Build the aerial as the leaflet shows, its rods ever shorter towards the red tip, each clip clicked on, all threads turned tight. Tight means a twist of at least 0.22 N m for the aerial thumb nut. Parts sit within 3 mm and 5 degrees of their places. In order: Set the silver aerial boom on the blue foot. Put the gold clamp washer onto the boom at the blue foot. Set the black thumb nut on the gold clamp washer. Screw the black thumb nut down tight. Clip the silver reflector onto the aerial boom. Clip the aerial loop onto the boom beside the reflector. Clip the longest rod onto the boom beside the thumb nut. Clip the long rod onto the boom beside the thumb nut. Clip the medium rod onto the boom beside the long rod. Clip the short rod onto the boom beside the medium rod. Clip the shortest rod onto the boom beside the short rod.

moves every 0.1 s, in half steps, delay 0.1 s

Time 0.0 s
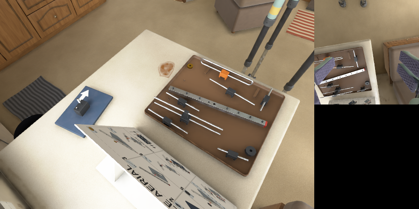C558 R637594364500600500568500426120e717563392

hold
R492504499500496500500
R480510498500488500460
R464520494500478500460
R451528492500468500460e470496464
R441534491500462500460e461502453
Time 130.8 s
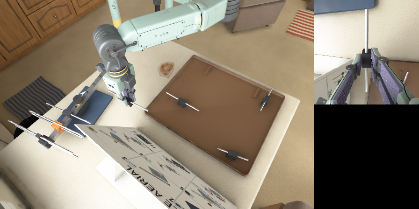C558 R466645346500600500552500586018e547586390

R393486540500492500500
R393486538500492502500
R397488536500494502500
R404492533500494502500
R420498527500494500500
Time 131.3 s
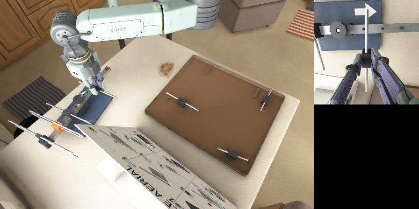C558 R438641356501600499546500589018e529583377

R443510520
R464520514502498502500
R485518506
R496508502
hold
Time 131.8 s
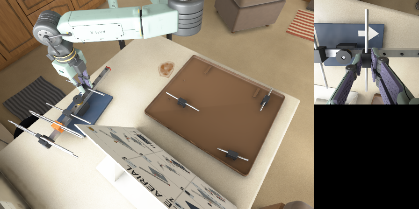C558 R428644360500600500543500590018e517583371

hold
R500506500
R500510500
R500514500
R500512500
R500508500
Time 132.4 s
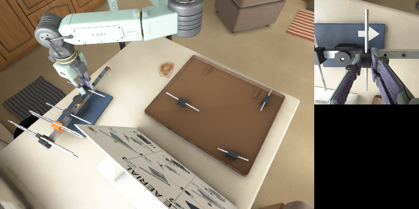C558 R428646360500600500543500590018e517584371

hold
hold
hold
R500508500
R500518500
R500524500
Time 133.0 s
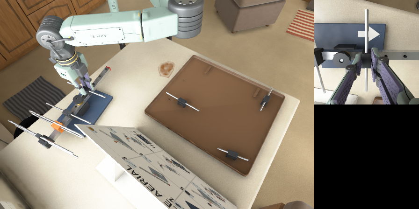C558 R428648360500600500543500590018e517585371

R502526500
R502528500
R500528500
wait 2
R500520500
R500512500
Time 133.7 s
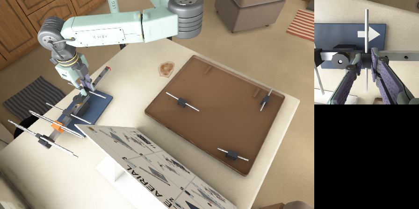C558 R428649360500600500543501590018e517585371

R500504500
R500498500
R500496500
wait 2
R500498500
R500500500500500498511
hold
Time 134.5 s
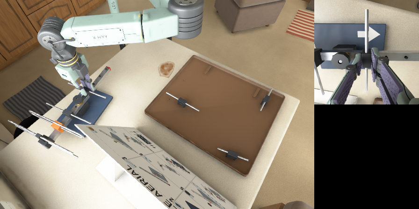C558 R428649360500600500543500590018e518585371

hold
hold
R500498500
R500478500
R506460499
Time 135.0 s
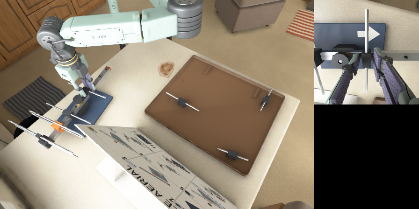C558 R428648360500600500543500590029e517585371

R541456497500502500500
R579466495500504500503
R603480494500506500500
R610494493500508500500e596512555
R614504491500508500500e594522561
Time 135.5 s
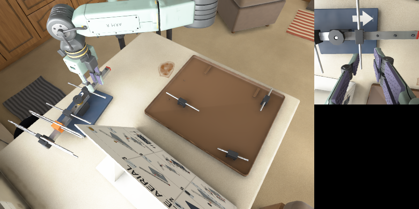C558 R441640359500600499546500589032e530581378

R612508491502506500500
R614510491502506498500
R612510493500506498500
R614510493500506498500
R610510493500506500500
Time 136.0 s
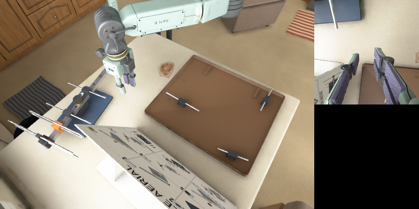C558 R471641357500600500551500586032e553586395

R610510493500508500500
R614512491500508498500
R612512491500506498500
R608514492500506498500
R597514493
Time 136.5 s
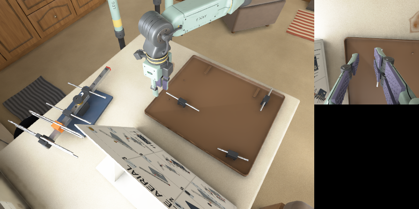C558 R500644354499600500556501583032e566590416

R579516495500504498500
R555524496500504498500
R535530496
R514520498
R504508500
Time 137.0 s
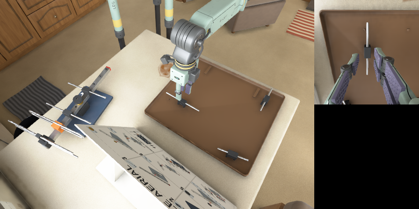C558 R518649353500600500559500580032e571593427

hold
hold
R500512498
R500526498
R500538500
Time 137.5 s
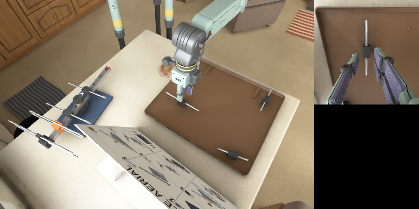C558 R519651353500600500559500581032e571594427

R500542500
R500540500e500528502
R500532500
R500518500
hold
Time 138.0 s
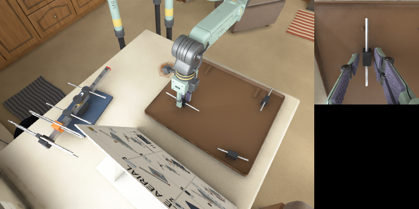C558 R519661353500600500559500581032e571600427

hold
R500498500500500500476
hold
hold
hold
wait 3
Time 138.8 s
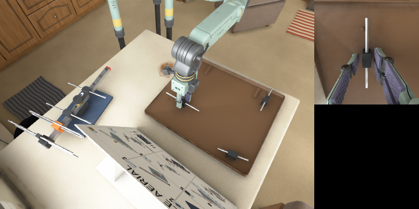C558 R519662353500600500559500581032e571600427

hold
hold
hold
hold
hold
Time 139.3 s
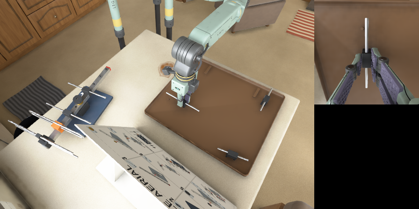C558 R519662353500600500559500581018e571600427

hold
hold
R500478500
R494458501
R465446506500498500500
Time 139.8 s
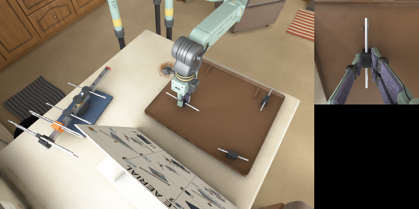C558 R519660353500600500559500581017e571599427

R430448512500496500500
R405458517500494500500
R399472521500494502500
R395478520500494502500
R393482520502494500500
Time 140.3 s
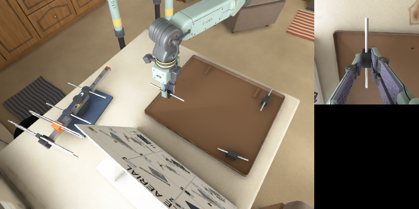C558 R501649356500600499556500583017e568593418

R393486520502494500500
R395486520500494502500
R393486520500492502500
R395486520500492502500
R393488520500494502500
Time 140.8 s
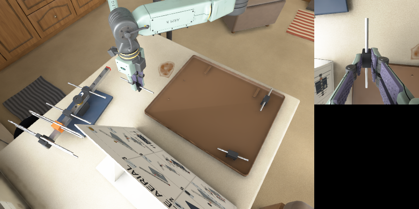C558 R473644362501600500551500586017e555588398

R391488520500494502500
R393488520500494500500e415490430
R397490518500494500500
R407494518500494502500
R422498515500496502500
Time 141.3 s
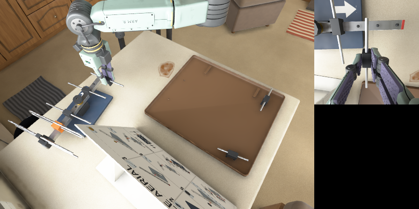C558 R446641367501600500546500589017e535584380

R447512510500496502500
R467522506
R486518502
hold
hold
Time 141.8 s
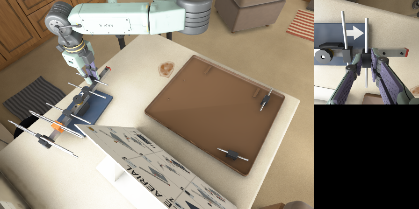C558 R432644370500600500543500590017e523584373

hold
R500504500
R500510500
R500514500
R500514500
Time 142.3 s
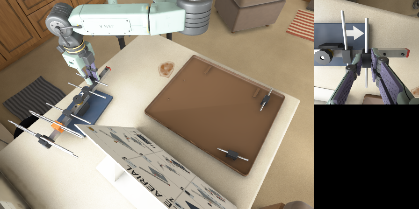C558 R433645370500600500543500590017e523584373

hold
hold
hold
R500508500
R500518500
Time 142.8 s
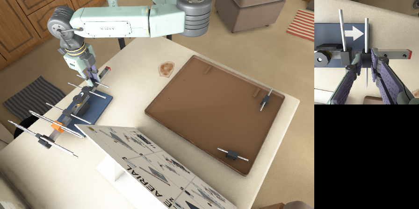C558 R432647370500600500543500590017e523585373

R500524500
R500526500
hold
R500526500
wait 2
R500512500
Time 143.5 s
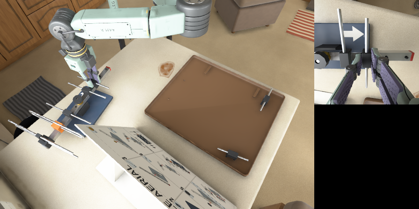C558 R432649370500600499543501590017e523586373

R500498500
R500496500
hold
hold
R500498500
R500498500500500500511
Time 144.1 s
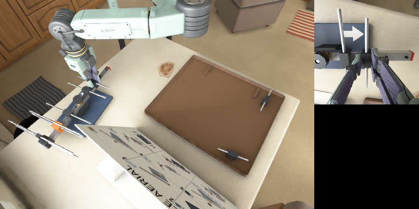C558 R432649370500600499543501590017e523586373

R500500500
hold
hold
R500496500
R502478500
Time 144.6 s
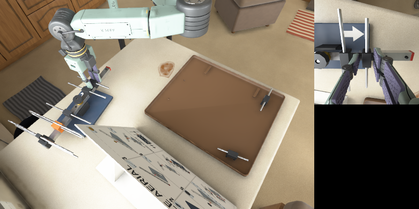C558 R432649370500600499543501590029e523586373

R508458499500498500500
R543454495500490500500
R582462491502480500503
R608476490502474500500
R612490489500474500500
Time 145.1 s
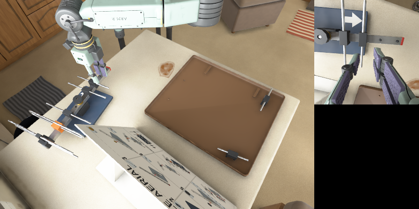C558 R444639368499600500535500594031e531582378

R618500489500472498500e594512577
R614504491500474498500
R614506489500474498500
R616506489500472498500
R616506489502472500500
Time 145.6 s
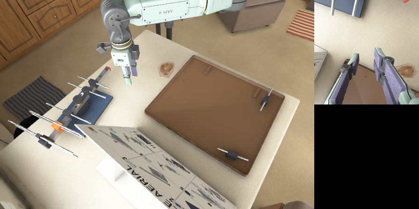C558 R474639365500600499511501599032e555584399

R616506489500472500500
R614506489500472498500
R616506489500472498500
R616506487500472498500
R618506487500472498500
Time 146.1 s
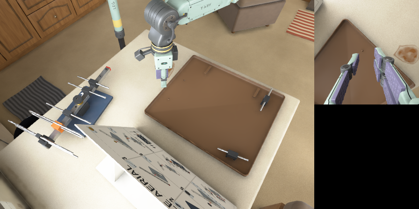C558 R504641363499600500485500599032e569587422

R614504489500474498500
R614504489500474500500e514514556
R614506489500472500500
R614506489500472498500
R614506489500472498500
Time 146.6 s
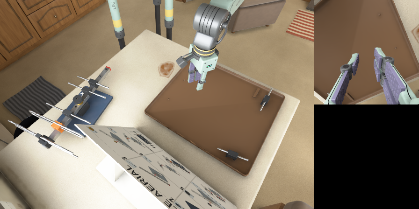C558 R534642360499600500461499592032e574590439

R616504489498472498500
R614506489498474498500
R614506489500474498500
R616506489500472498500
R616506489498472498500
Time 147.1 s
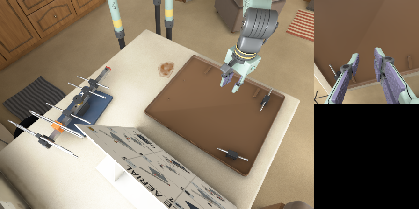C558 R565644357500600500440499580032e575590446

R612506489498472500500
R608508488500474500500
R598510487500476498500
R582514489498480498500
R559522493498486498500
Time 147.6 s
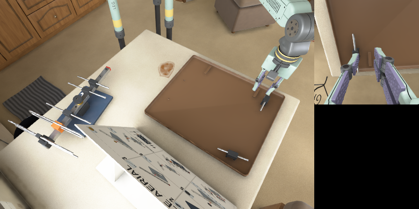C558 R593646354499600500423499564032e574591443

R537528494500492498500
R515520494
R504508496
R500500498498500498500
hold
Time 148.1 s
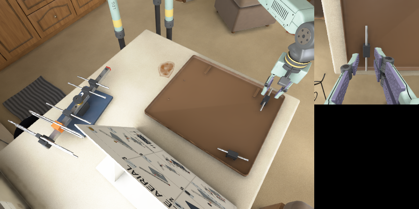C558 R600650353500600500420500559032e574593440

R500502500
R498512500
R498524498
R498538498
R500544500
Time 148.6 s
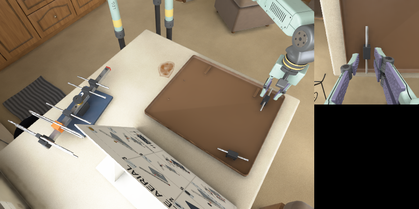C558 R600654353500600500420500559032e574594440

R500540500
R500530500
R498518500
hold
hold
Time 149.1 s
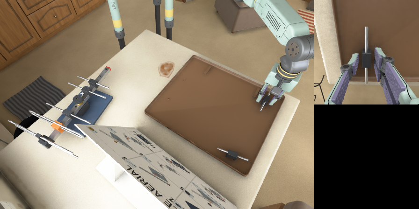C558 R599662353500600500420500559032e574599440

R500500500500500500476
hold
hold
hold
hold
hold
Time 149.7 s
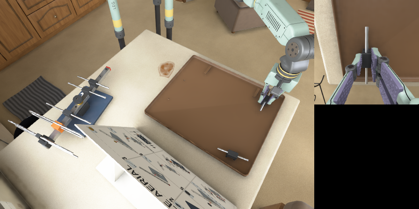C558 R599662353500600500420500559018e574599440

hold
hold
hold
hold
R500476500
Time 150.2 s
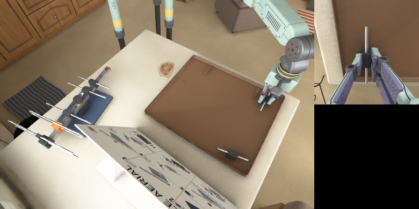C558 R599662353500600500420500559018e574599440

R494454501e502486502
R461446506500508500500
R424454511500518500500
R399466517500526500500
R391476518502528502500
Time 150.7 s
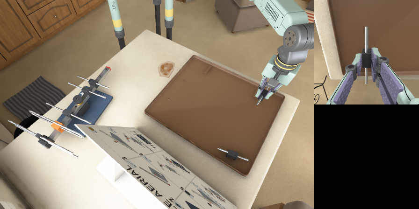C558 R591652354501600499423501564018e575595443

R387486519502528502500
R387490519502528502500
R387492517502528502500
R387492517502526502500
R385492517500528502500
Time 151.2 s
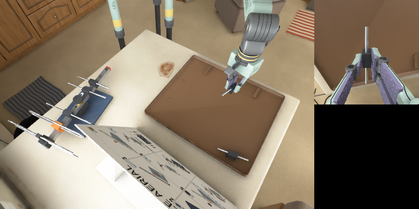C558 R563648359501600500442501581018e575592448

R383492519500528502500
R383494519502528502500
R387494517502528500500e496502463
R385492517500528500500e495504457
R385492517500528502500e492496451
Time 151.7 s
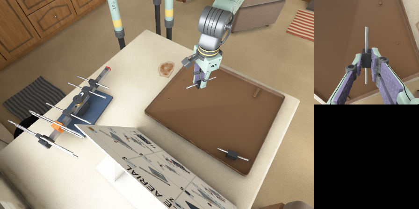C558 R533646364501600500463500593018e575591444

R389492517502528502500e488488444
R387492517502528502500e485490436
R385492517500528502500e478494425
R387492517500528502500
R387494517500528502500
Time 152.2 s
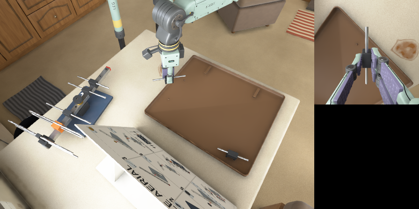C558 R504644368501600500488500599018e571589428

R387494517500526500500
R389492517500526500500
R385492519500528502500
R387492517500528502500
R390492515502528502500
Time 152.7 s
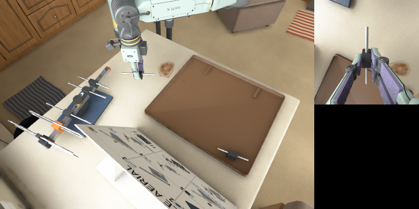C558 R474642373501600499513501599018e559585404

R389494517502528500500
R389496517500526500500
R402500515500524502500
R418504513500520502500
R441516509500514502500
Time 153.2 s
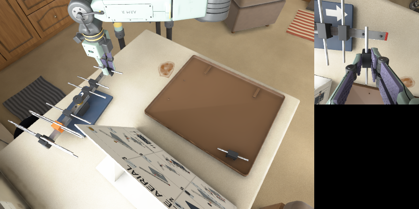C558 R446640378501600500536500593018e536581381

R463524504500508502500e466516478
R484518502500504502500e487516490
Re496508498
hold
hold
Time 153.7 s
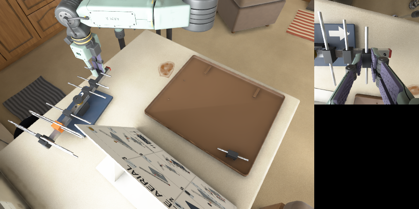C558 R437644379500600500543500590018e527583376

R502506500
R502510500
R502514500
R500512500
R500508500
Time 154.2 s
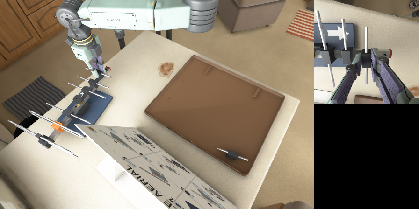C558 R437646379500600500543500590018e527584376

hold
hold
R500500500
R500502500
R500508500
R500516500
